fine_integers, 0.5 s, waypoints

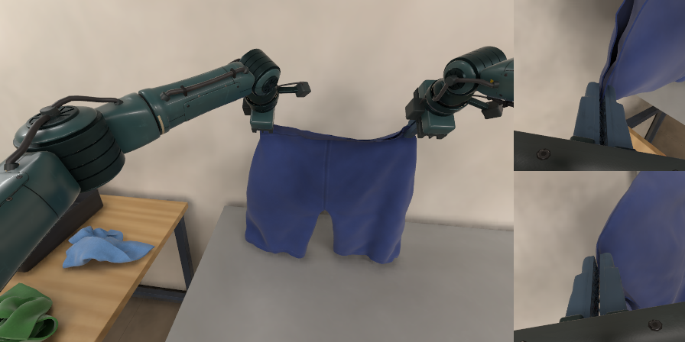R 736 -266 631, 69 1 -72, -72 0 -69, 4. L 732 80 630, 72 -1 -69, -69 -1 -72, 3. Base. Head 9 29. Camera 120 14 831, 87 13 -48, 15 -99 0
73624,-26580,63095,-17789,17684,-7052,394,73206,7978,63045,-17561,17435,-7539,290,0,0,0,1507,4991

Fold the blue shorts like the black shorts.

68531,-26342,58095,-17824,17709,-7029,615,68112,8216,57045,-17316,17342,-7817,0,-8,-13,-1,1505,4994
